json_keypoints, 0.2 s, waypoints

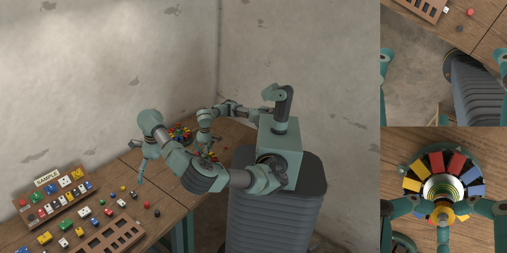R 386 -228 109, 0 0 -100, 64 77 0, 28, tips 0 -22 132, 17 12 132, -20 11 132. L 489 263 380, 0 -1 -100, 50 -86 0, 142, tips 0 82 147, 71 -41 147, -71 -41 147. Base. Camera 145 1078 1159, 20 -81 -55, -97 -23 -2
{"right": {"points": [386.2, -227.9, 228.7, 370.9, -246.7, 108.7, 401.4, -210.0, 108.6], "thumb": [0.0, -21.9, 131.8], "index": [17.3, 11.6, 132.0], "middle": [-20.2, 10.8, 132.3]}, "left": {"points": [489.4, 263.6, 500.3, 530.0, 192.9, 380.6, 448.4, 333.0, 380.0], "thumb": [0.0, 82.0, 146.6], "index": [71.1, -41.0, 146.5], "middle": [-71.1, -41.0, 146.5]}, "base": [0.0, 0.0, 0.000]}

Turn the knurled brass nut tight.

{"right": {"points": [388.3, -229.5, 229.5, 375.4, -240.4, 109.6, 400.7, -219.7, 109.4], "thumb": [0.0, 0.0, 114.8], "index": [-12.8, -2.1, 103.0], "middle": [8.6, -8.3, 103.3]}, "left": {"points": [489.8, 263.0, 500.2, 530.4, 192.5, 380.4, 448.8, 332.6, 380.0]}}
